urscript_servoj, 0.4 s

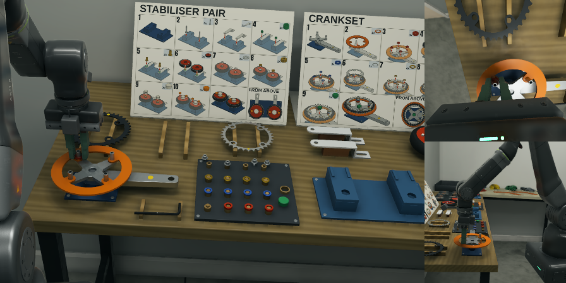R joints 0 36 100 0 44 6, 485 -67 59, 0 0 -100, -11 -99 0, 17. Torso joints 478. Base. Camera -441 -231 737, 81 -11 -57, -10 -99 5
servoj([0.0062, 0.6291, 1.7496, 0.0047, 0.7636, 0.1045])
rq_move(215)
set_torso([0.478])
set_base([0.000, 0.000, 0.0000])

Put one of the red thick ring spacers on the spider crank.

servoj([0.0021, 0.6277, 1.7529, -0.0076, 0.7608, 0.1174])
rq_move(180)
